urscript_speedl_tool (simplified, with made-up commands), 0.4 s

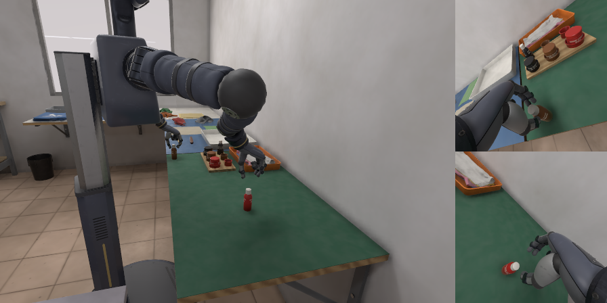R 96 366 815, 0 100 0, 90 0 43, 44, tips 15 18 124, 23 76 125, 6 77 126, -10 40 66, -21 39 60. L -306 442 1353, 1 100 0, -90 0 -43, 29, tips 15 -25 124, 24 -69 125, 7 -69 125, -10 -41 66, -21 -39 60. Base. Camera 522, 1 33 95, 100 -3 0

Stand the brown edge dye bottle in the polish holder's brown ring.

right: speedl(in_tool([0.000, 0.000, 0.000, 0.00, 0.00, 0.00]), a=5)
right: rq_move(138)
right: set_thumb([0.000, 0.000, 0.000])
right: set_index([0.000, 0.000, 0.000])
right: set_middle([0.000, 0.000, 0.000])
right: set_ring([0.000, 0.000, 0.000])
right: set_little([0.000, 0.000, 0.000])
left: speedl(in_tool([0.000, 0.000, 0.000, 0.00, 0.00, 0.00]), a=5)
left: rq_move(208)
left: set_thumb([0.000, -0.015, 0.000])
left: set_index([-0.001, 0.019, 0.000])
left: set_middle([0.000, 0.021, 0.000])
left: set_ring([0.000, 0.000, 0.000])
left: set_little([0.000, 0.000, 0.000])
set_base([0.000, 0.000, 0.000])
